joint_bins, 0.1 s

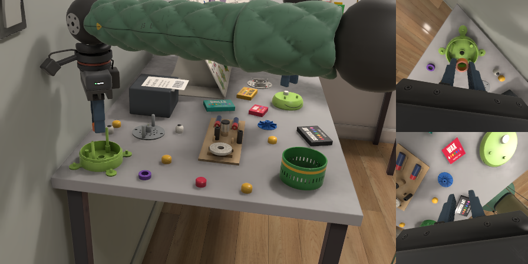R joints 91 50 -94 131 -92 87 -51, 575 -150 118, 0 0 -100, -74 -67 0, 28. L joints 90 16 -97 56 94 -84 58, 1018 65 89, 0 0 -100, 31 -95 0, 24. Torso joints 603. Camera 863 858 474, -6 -89 -45, -100 4 4

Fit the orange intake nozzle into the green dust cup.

128 128 128 128 128 128 128 65 127 128 128 128 128 129 128 2 128
